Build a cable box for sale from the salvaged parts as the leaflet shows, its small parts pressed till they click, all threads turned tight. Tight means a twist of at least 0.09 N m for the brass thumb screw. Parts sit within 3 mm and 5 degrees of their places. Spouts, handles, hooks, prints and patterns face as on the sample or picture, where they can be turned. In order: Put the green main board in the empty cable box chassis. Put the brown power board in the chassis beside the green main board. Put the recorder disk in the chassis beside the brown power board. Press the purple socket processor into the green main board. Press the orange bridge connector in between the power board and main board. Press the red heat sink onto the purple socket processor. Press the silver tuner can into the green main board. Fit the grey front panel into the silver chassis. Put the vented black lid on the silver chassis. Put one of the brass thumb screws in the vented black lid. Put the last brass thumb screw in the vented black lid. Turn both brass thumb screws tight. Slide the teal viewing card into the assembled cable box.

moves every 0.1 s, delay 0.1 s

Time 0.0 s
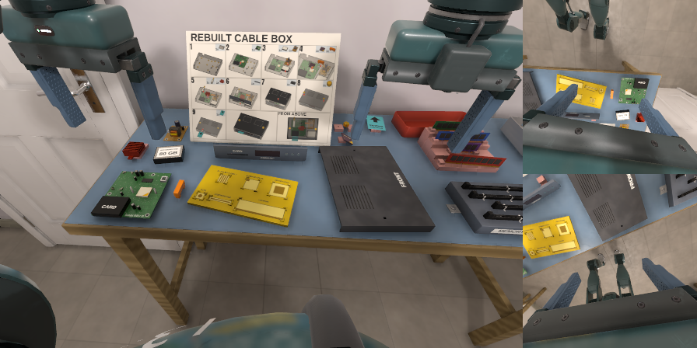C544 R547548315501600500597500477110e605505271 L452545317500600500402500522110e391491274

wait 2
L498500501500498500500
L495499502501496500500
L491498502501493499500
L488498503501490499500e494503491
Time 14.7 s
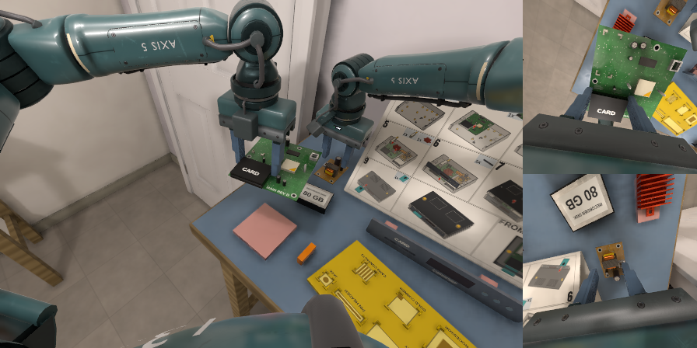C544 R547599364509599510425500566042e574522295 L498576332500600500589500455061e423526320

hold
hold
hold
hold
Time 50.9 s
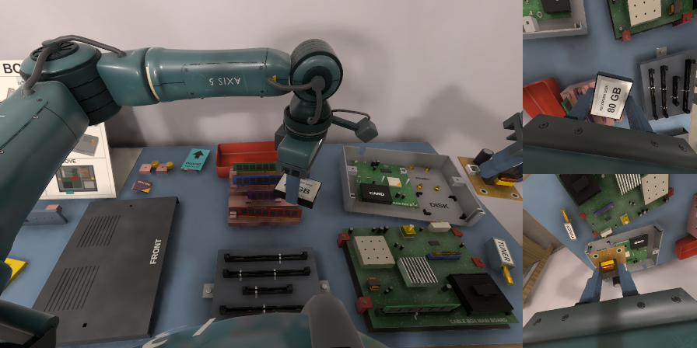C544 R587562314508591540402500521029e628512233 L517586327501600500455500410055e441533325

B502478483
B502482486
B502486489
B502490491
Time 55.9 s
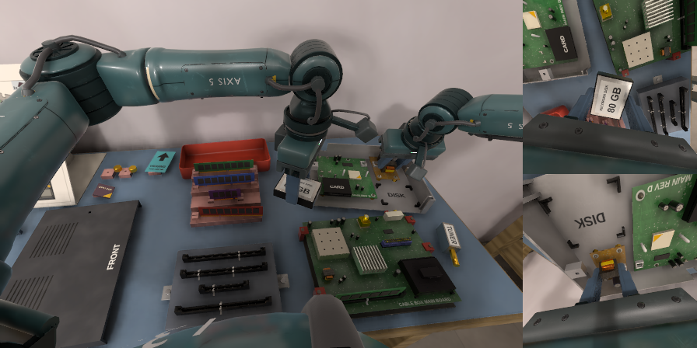C544 R581603364505591540400502509029e607525279 L517586327501600500455500410055e441533325

R500501500
R500501500500500500510
R500500500500500500507
R500500500
hold
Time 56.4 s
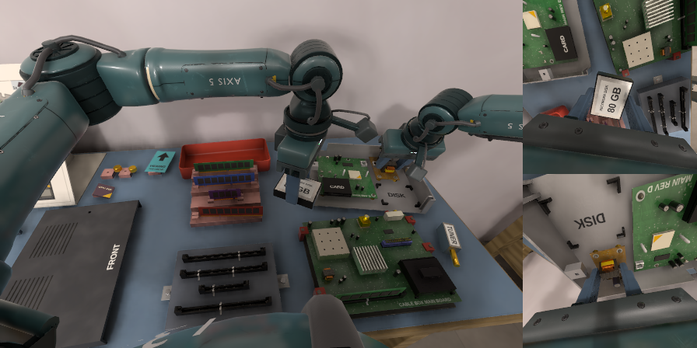C544 R581603364505591540400502509036e607525278 L517586327501600500455500410055e441533325

R500497500
R500484500
R499470496500498500500
R498461483498490499500
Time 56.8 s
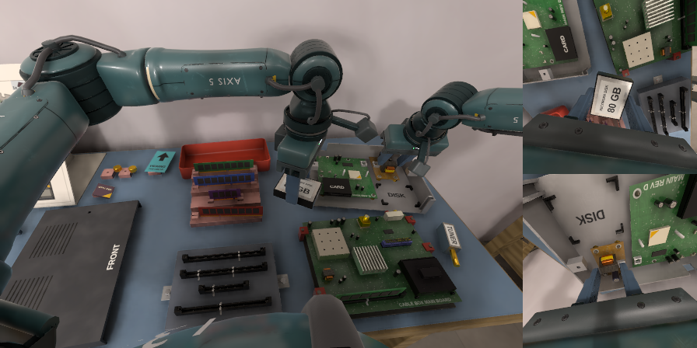C544 R581596363505591541400502508036e608522277 L517586327501600500455500410055e441533325

R496462467496482498488
R494474452495475498500
R494489442494470497500e526494462
R494496438493468497500e524498462
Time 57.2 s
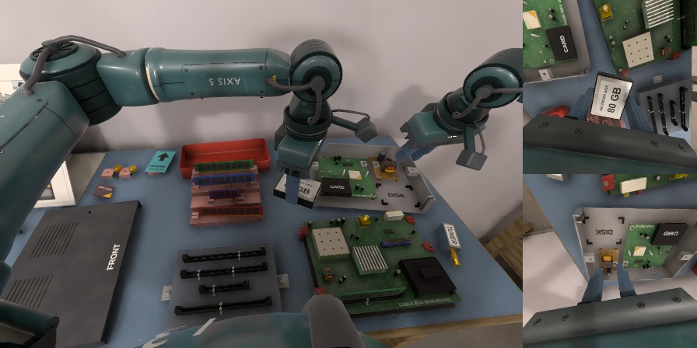C544 R579584344495594534404505473024e618516262 L517586327501600500455500410055e441533325

R492497437493467497500e522502463
R491496438493464496500e518505467
R490495439492459495500e513504472
R488494446493455493500e507501482
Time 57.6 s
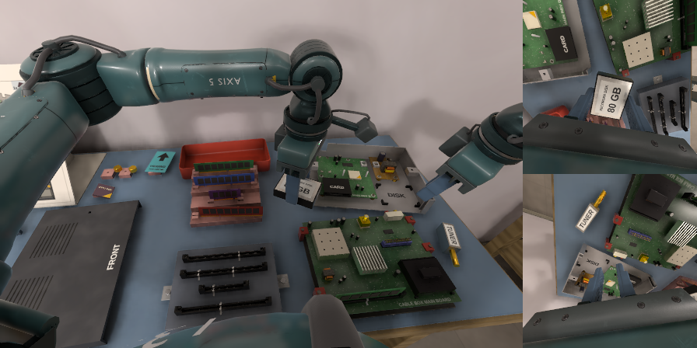C544 R574582317486597519433505426024e626517248 L517586327501600500455500410055e441533325

R485493455494452491500e501496494
R483491466495450489500e495491506
R483492475496451489500e491489514
R486502482497457490500e491493516
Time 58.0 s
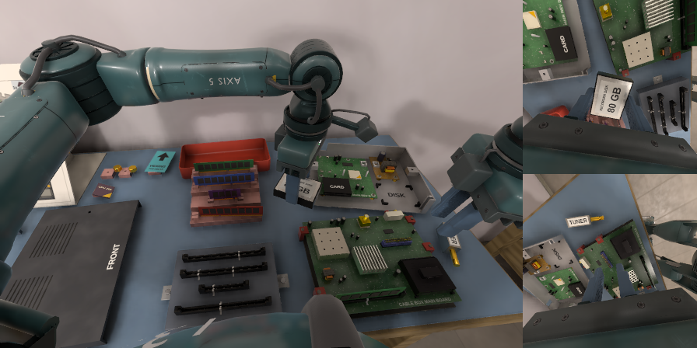C544 R567578301494600504501504400024e625514248 L517586327501600500455500410055e441533325

R489512487498467493500e492498516
R494516493498482496500
R498516498499494499500
R500510500
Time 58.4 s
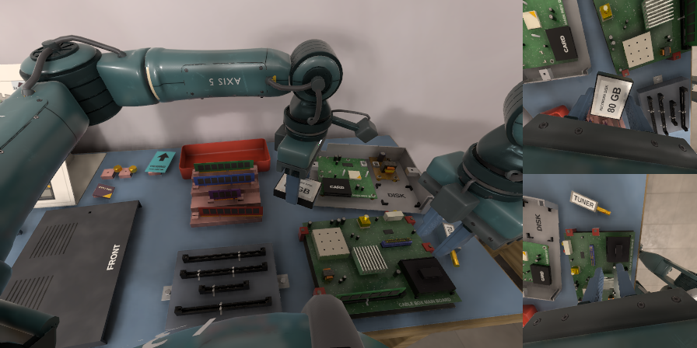C544 R564584298501600500533500405024e623515254 L517586327501600500455500410055e441534325

R500503500
hold
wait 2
B501497500
B502490500
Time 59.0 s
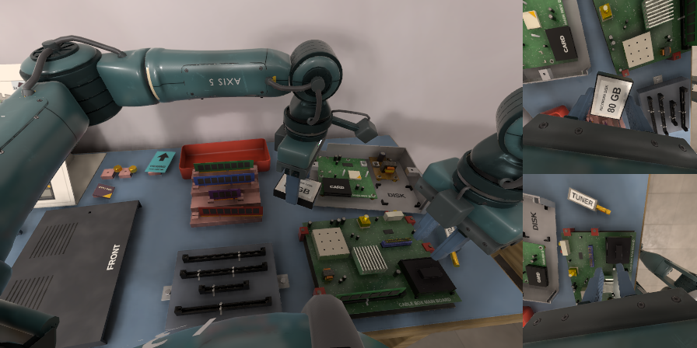C544 R564585298500600500532500405024e623515254 L517586327501600500455500410055e441534325

B504483499
R502501500 B506477499
B507472499
B508469498
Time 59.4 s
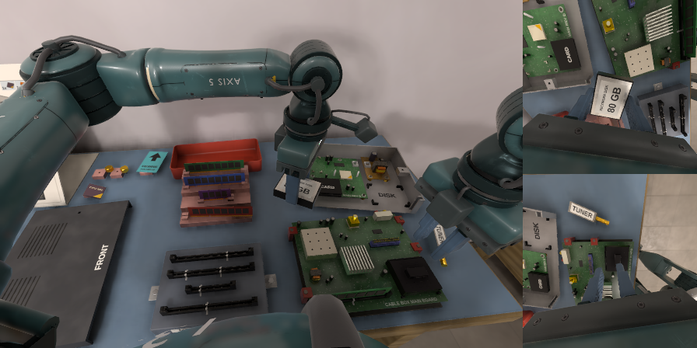C544 R565585298500600500532500405024e625515254 L517586327501600500455500410055e443534325

B508467498
B508467499
B508468499
B508472498
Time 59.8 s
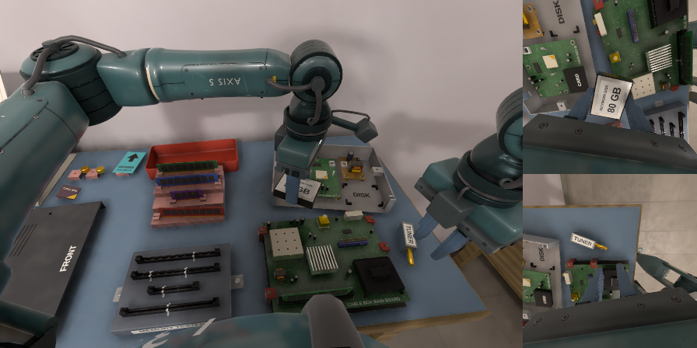C544 R564585298500600500532500405024e624515254 L517586327501600500455500410055e443534325

B506476499
B504482499
B503488499
hold
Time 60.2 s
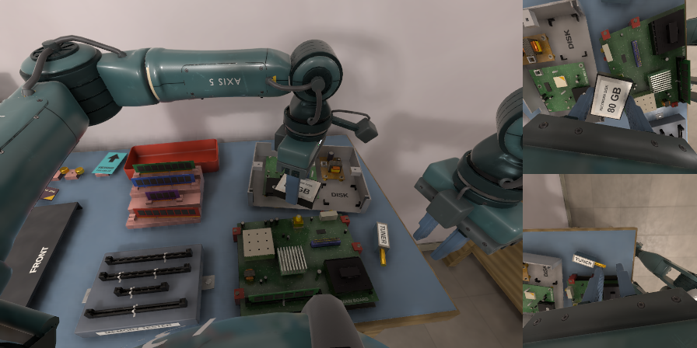C544 R564585298500600500532500405024e623515254 L517586327501600500455500410055e441534325

hold
hold
hold
hold
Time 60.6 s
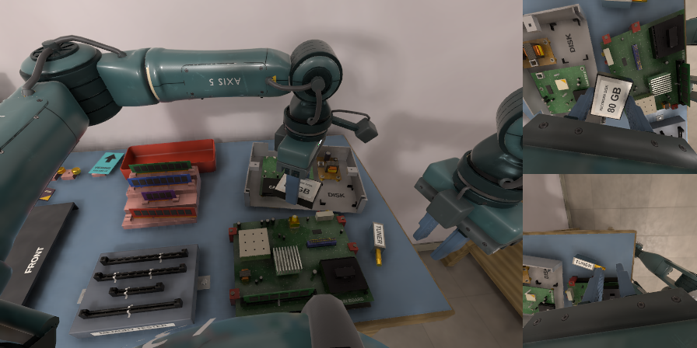C544 R565585298500600500532500405024e623515254 L517586327501600500455500410055e441534325

hold
hold
L510501508500493500500
L523503518500485500500
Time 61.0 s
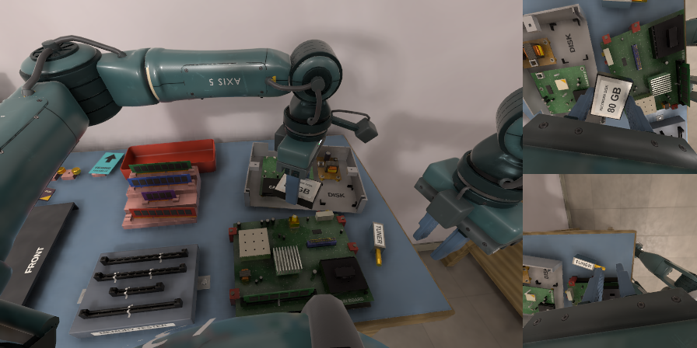C544 R565585298500600500532500405024e623515254 L517586327501600500457500410055e443534325

L537508526500481501500
L546512530500480500500
L546511527501483500500
L540510522501487500500
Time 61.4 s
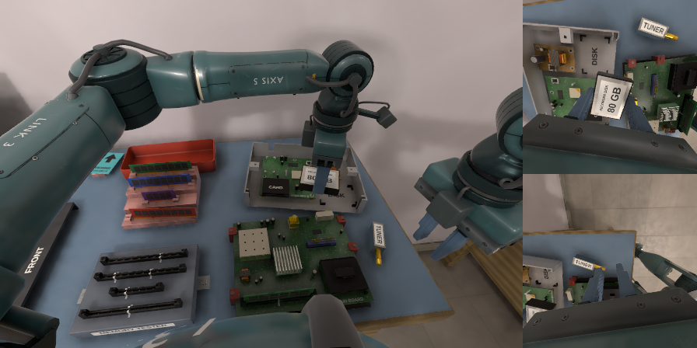C544 R564585298500600500532500405024e623515254 L534590339500600499484499401055e463536323

L525511514501493499500
L512513507501497499500
L503509502
hold
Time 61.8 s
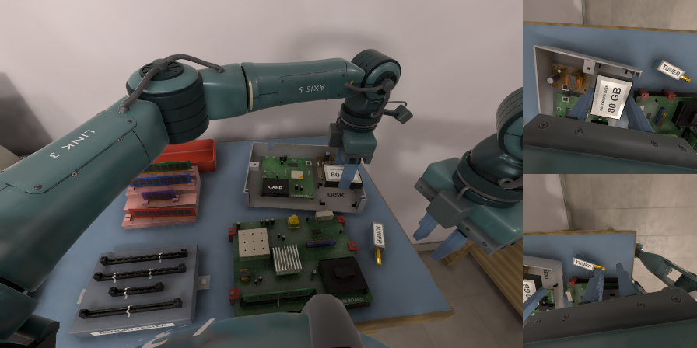C544 R565585298500600500532500405024e623515254 L543595344500600500493500400055e471538320

L500500500
hold
hold
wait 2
L501509500
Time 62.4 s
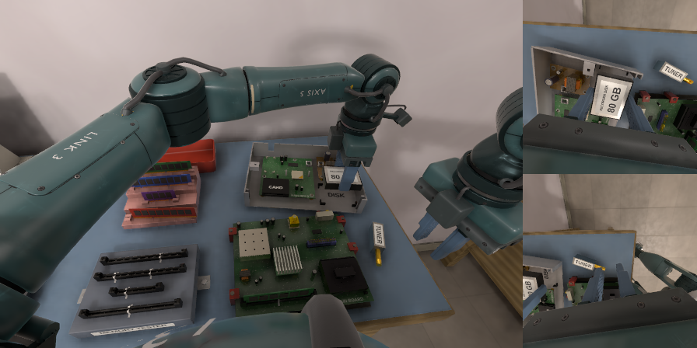C544 R565585298500600500532500405024e623515254 L543595344500600500493500400055e471538321

L502518500500501501500
L502520500
L501517500
L500510500
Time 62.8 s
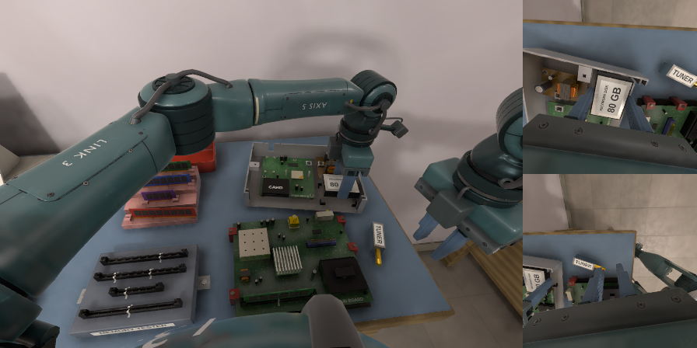C544 R564585298500600500532500405024e623515254 L544603344499600500492500400055e473542320

hold
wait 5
L500501500
L499503500500500501500
L499505500
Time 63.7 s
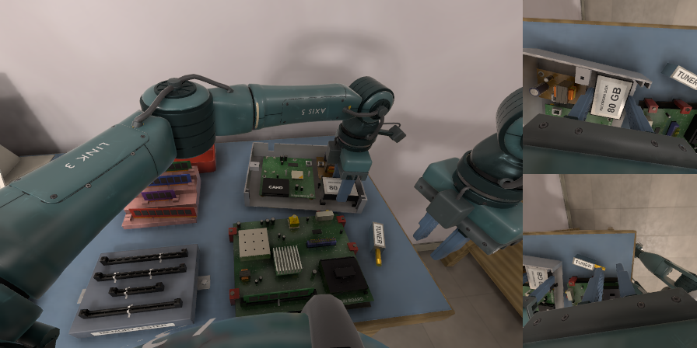C544 R565585298500600500532500405024e623515254 L544604344499600500492500400055e473543320

L500507500
L500508500
L500507500
hold
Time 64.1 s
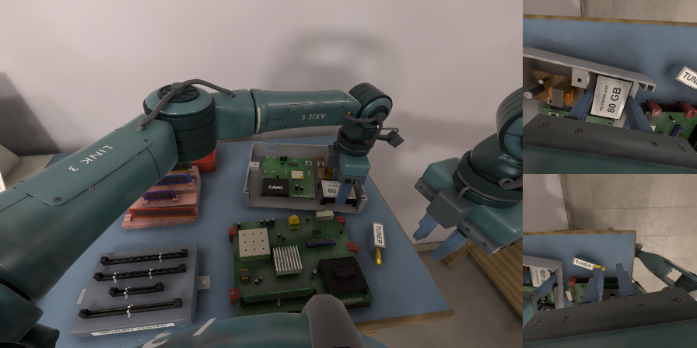C544 R565585298500600500532500405024e623515254 L544607344498600500492500400055e473545320

L500503500
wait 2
L500502500
L500501501500500501510
L500501501500500501507
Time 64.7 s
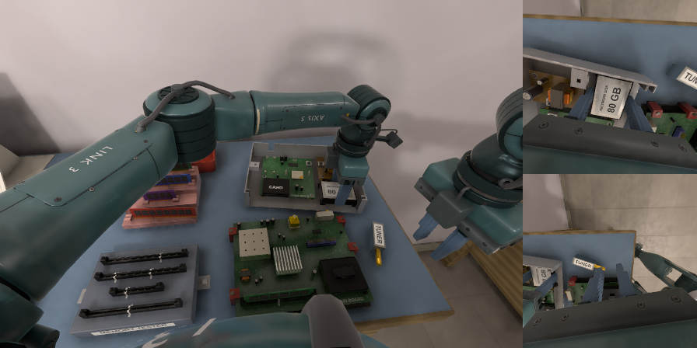C544 R565585298500600500532500405024e623515254 L544607344499600500492500400055e473545320

hold
hold
L499497499
L498484499
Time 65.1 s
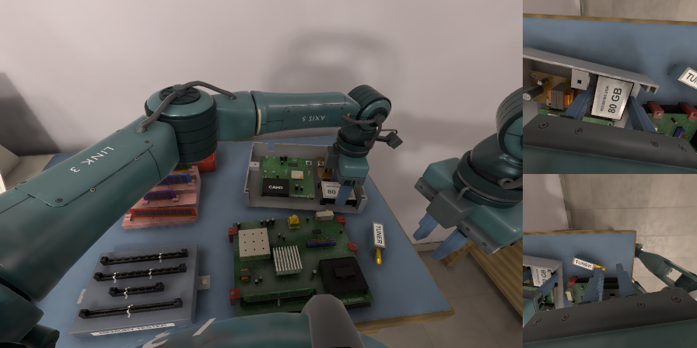C544 R565585298500600500532500405024e623515254 L544607344498600500492500400062e473544320

L494470499
L478463496500500501500
L461466493500499502484
L448478491500499503500
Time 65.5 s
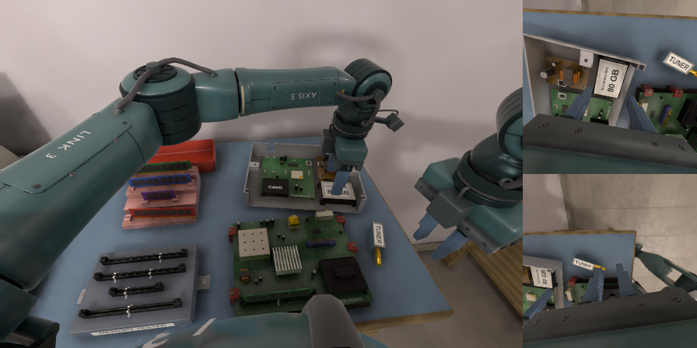C544 R565585298500600500532500405024e623515254 L534593342497600501493501400058e463537323

L441490490500499504500
L439496489500498505500
L438497489499498505500
L438497489499498505500
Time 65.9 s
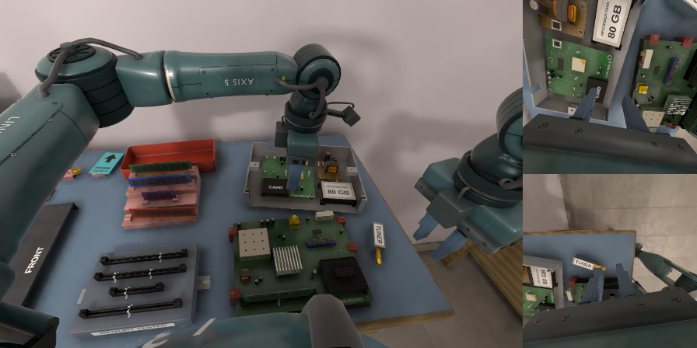C544 R565585298500600500532500405024e623515254 L508590338491600501495501400046e438534325

L439497489499498504500
L439497489499498504500
L438498490500498505500
L438498492500498505500
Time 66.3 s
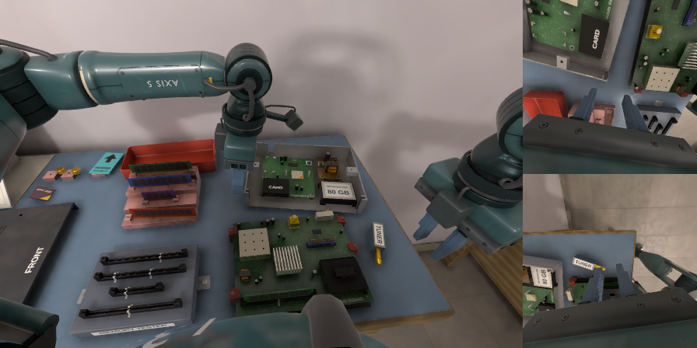C544 R565585298500600500532500405024e623515254 L481588333485599501498501400046e415533319

L438498494499498505500e451496474
L438499496499498505500
L438499498500498505500
L438499500500498505500
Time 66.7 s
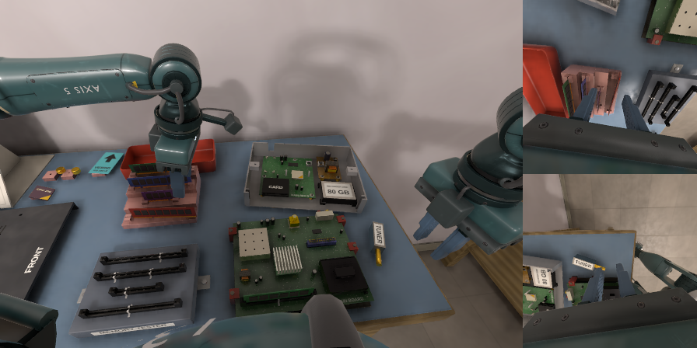C544 R565585298500600500532500405024e623515254 L454587331479598500501500400046e394533306

L438500502499498505500
L438501504499498505500
L439501506500498505500
L439501508500498505500
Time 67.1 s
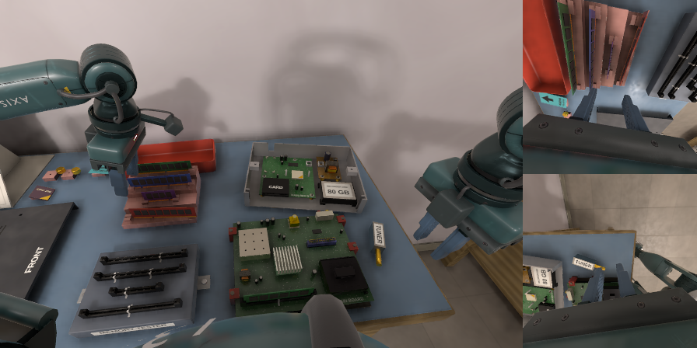C544 R565585298500600500532500405024e623515254 L427587333472596499504500400046e380536290

L440501510500498505500
L440502512500498505500
L440502513500498505500
L439501513500498505500
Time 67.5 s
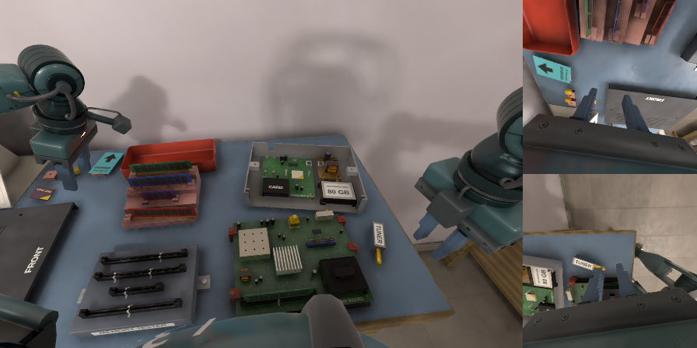C544 R565585298500600500532500405024e623515254 L400588338466594497507500400046e374539278

L440502513500498505500
L442506513500498505500
L447511512500498505500
L463522509501499504500
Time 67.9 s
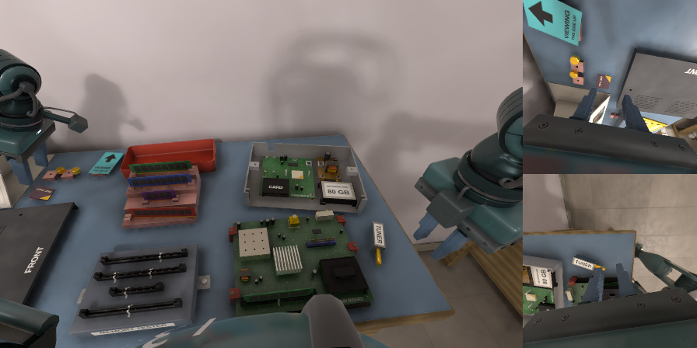C544 R565585298500600500532500405024e623515254 L374590343459591495511499401046e372540274

L480531506
L493528503
L499519502
L501510501
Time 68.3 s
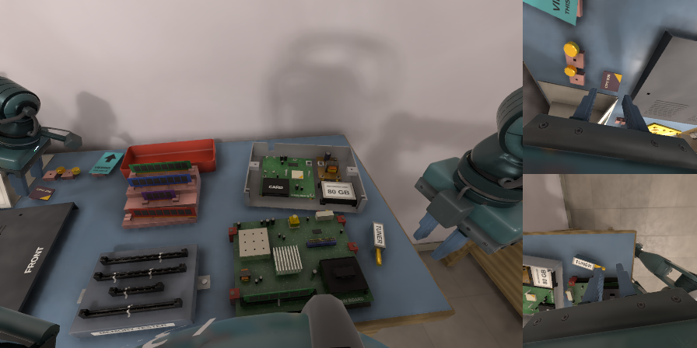C544 R565585298500600500532500405024e623515254 L369602344458590495511500401046e372541274

hold
L501500500500500500500
hold
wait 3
L503506502501500501500
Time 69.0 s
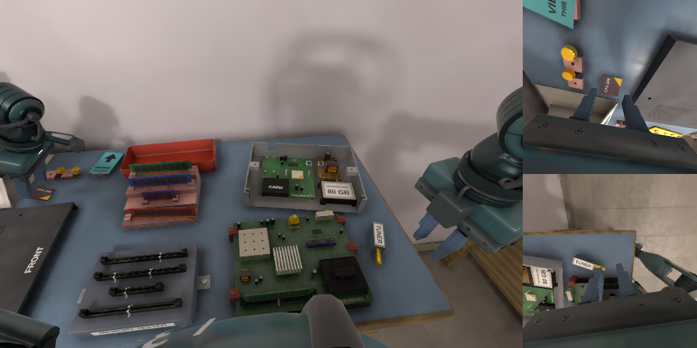C544 R565585298500600500532500405024e623515254 L369602344458590495511500401046e372541274

L504512502501501501500
L503514501
L501512501
L500507500
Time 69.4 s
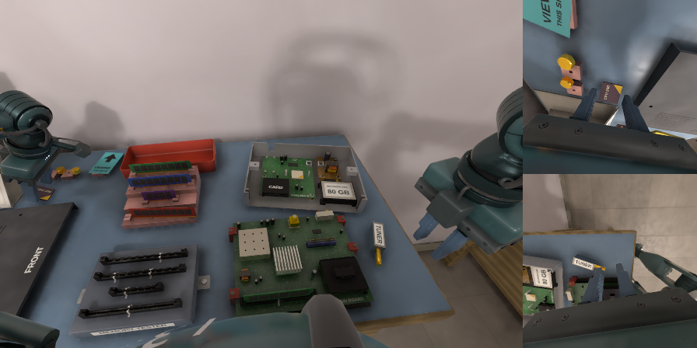C544 R565585298500600500532500405024e623515254 L370607345457590497509501400046e373542276

hold
hold
L500500500500500500479
hold
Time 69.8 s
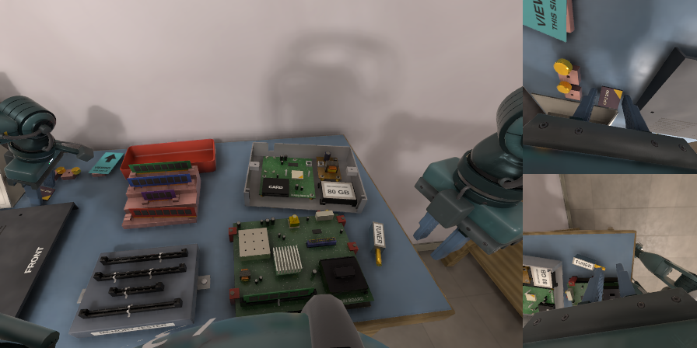C544 R565585298500600500532500405024e623515254 L370608345457590497510501400043e373542276

hold
hold
hold
hold
L501484500
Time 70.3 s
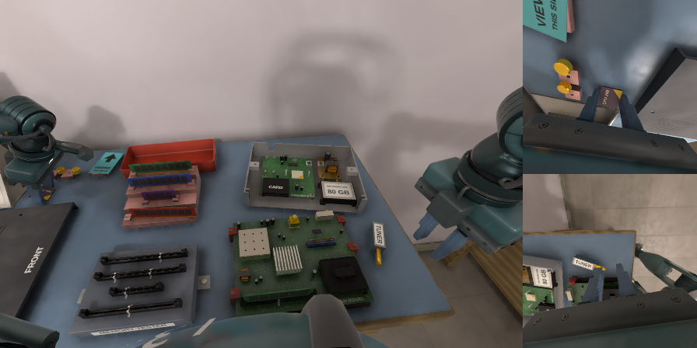C544 R565585298500600500532500405024e623515254 L370608345457590497510501400034e373542276

L505467501
L519460505500501498500
L534461511500502496500
L547474516500502494500
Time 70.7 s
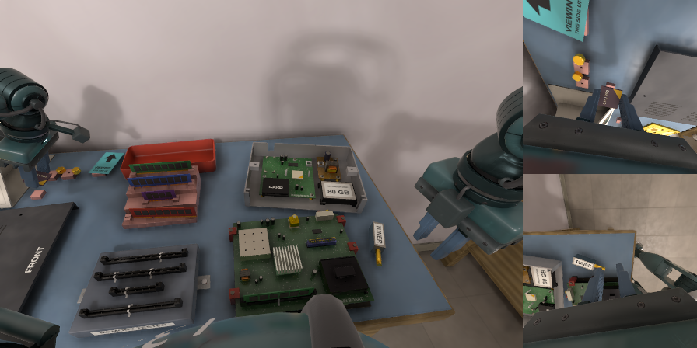C544 R565585298500600500532500405024e623515254 L378593347460591498508501400034e374540278

L556489519500502493500
L560496520500502493500
L560499519500502492500e521496532
L559500518500503492500e522496531
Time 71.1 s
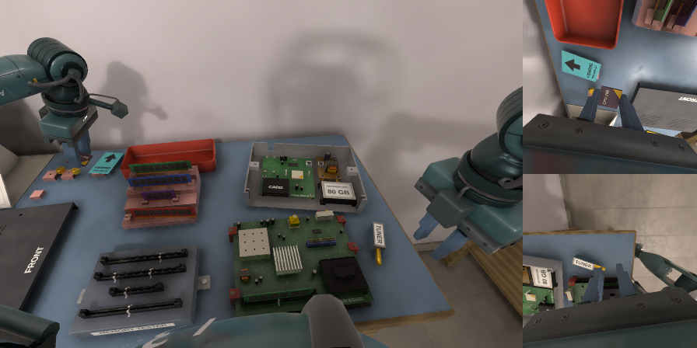C544 R565585298500600500532500405024e623515254 L404590355470595499505500400034e381539291

L560500518500503492500e524497530
L561500516500502492500
L562500513501502493500
L562500510501502494500
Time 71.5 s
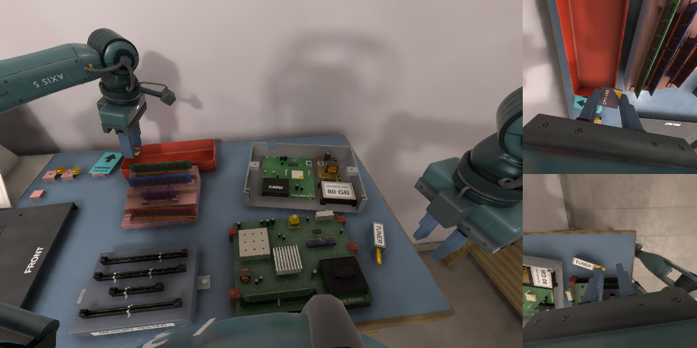C544 R565585298500600500532500405024e623515254 L431590362481598500502500400034e393538305

L562500508500502493500
L563501505500502493500
L562502502500502494500
L562501499500502495500
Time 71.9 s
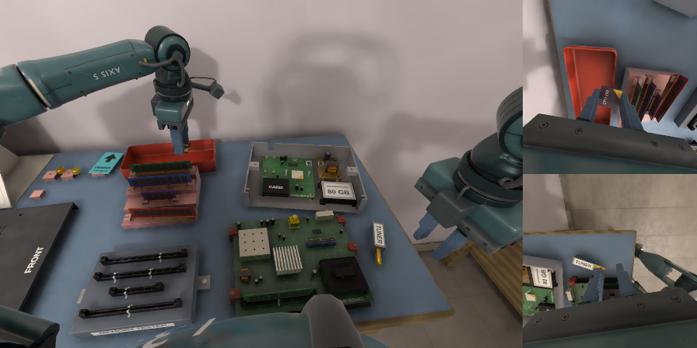C544 R565585298500600500532500405024e623515254 L459590365490600500499500400034e407539315

L562502497500502495500
L562502495500502495500e537500516
L561502493500501495500e538500514
L561502492500501495500e540501511
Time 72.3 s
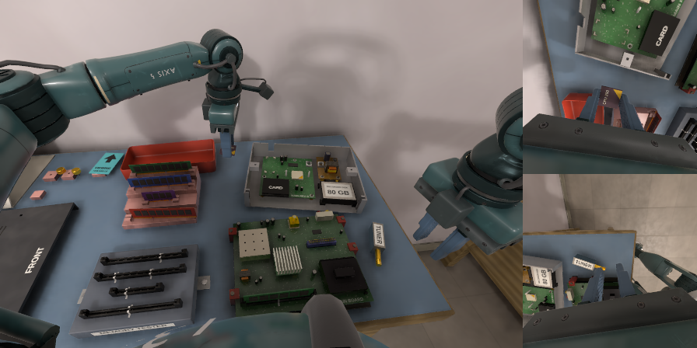C544 R565586298500600500532500405024e623515254 L487591363497600500496500400034e424540322

L562502491500502496500
L562502491500502496500
L558504492500501496500
L545513494500501496500
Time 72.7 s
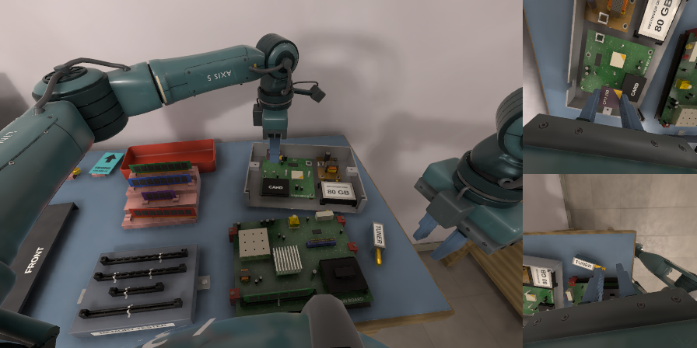C544 R564585298500600500532500405024e623515254 L514593359503600499494500400034e444541325

L530522496
L515523499
L504518500501500499500
L500511500
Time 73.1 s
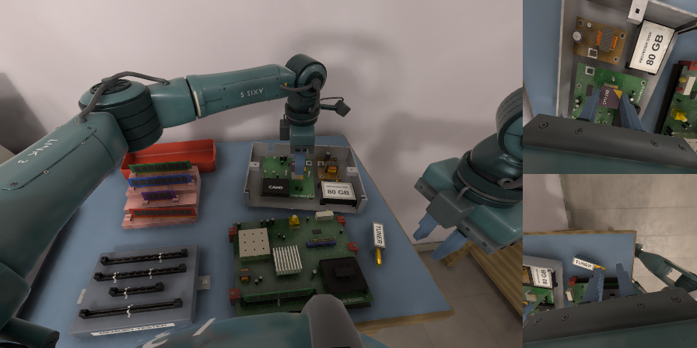C544 R564585298500600500532500405024e623515254 L522601357505600500493500400034e451546325

hold
hold
hold
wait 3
L500500500499501500500
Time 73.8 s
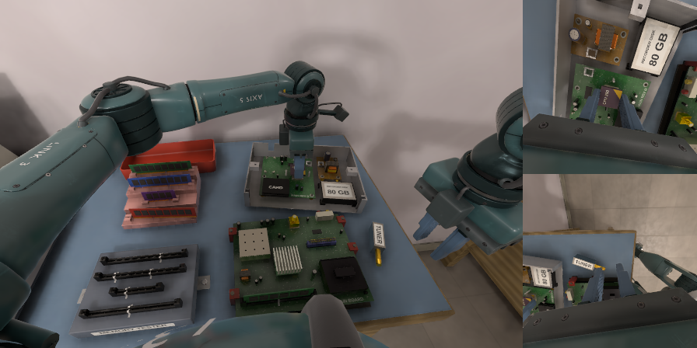C544 R565585298500600500532500405024e623515254 L522602358506600500493501400034e451546325

L500501500499501501500
L500506500
L500510500
L500511500
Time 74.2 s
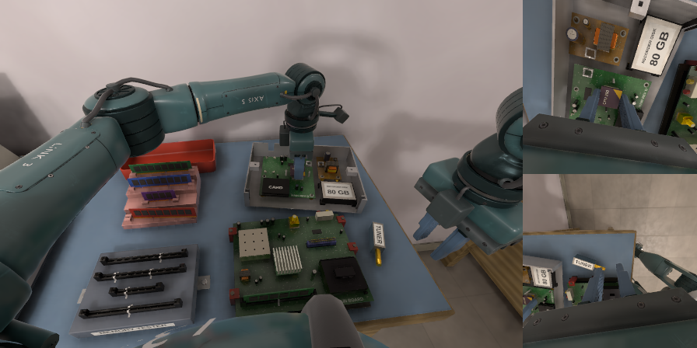C544 R565585298500600500532500405024e623515254 L522605358505600499492500400034e452547324

L500510500
L500513500
L499516500
L499516500
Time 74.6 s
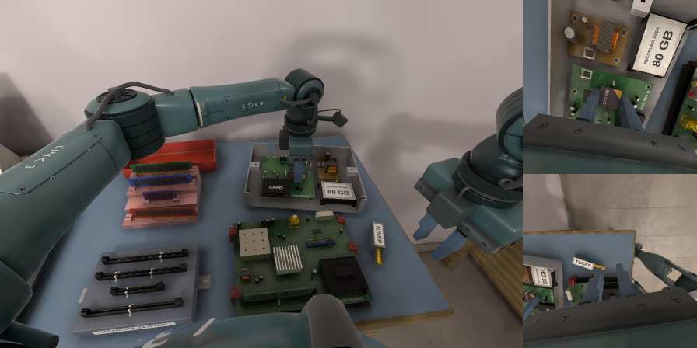C544 R565585298500600501532500405024e623516254 L523606358506600500492501400034e452548325

hold
hold
L499508500
L499502500
L499500500
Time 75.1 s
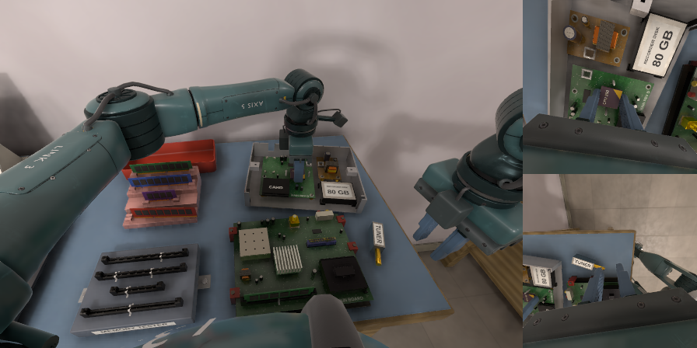C544 R565585298500600500532500405024e623516254 L522606358506600500492501400034e451548325

L499500500499501501510
L500501500499500501508
hold
hold
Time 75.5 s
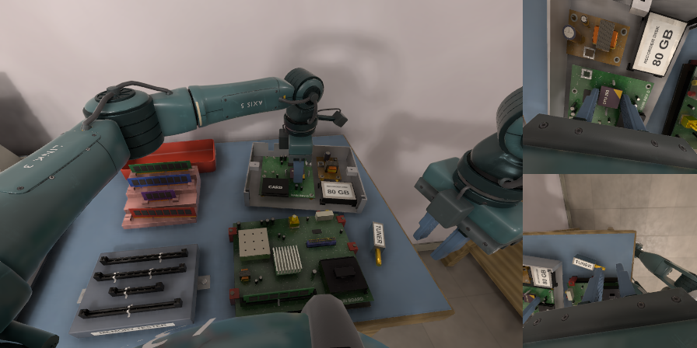C544 R565585298500600500532500405024e623515254 L522606358505600499492500400042e452548324

L499496499
L496483498
L489470496500499500512
L472468490500496500500
